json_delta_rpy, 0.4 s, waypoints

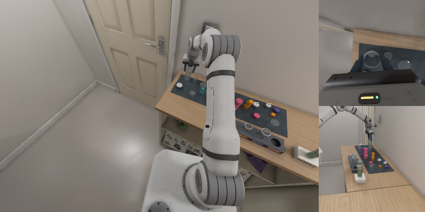R 762 118 949, 15 -1 -99, -6 -100 0, 50. Base. Camera -7 166 1569, 55 12 -83, 22 -98 0

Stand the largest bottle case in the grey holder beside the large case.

{"arm": {"position": {"x": -1.0, "y": -1.3, "z": 53.2}, "rotation": {"roll": 0.1, "pitch": 0.0, "yaw": 0.0}, "grip": 0.40}}
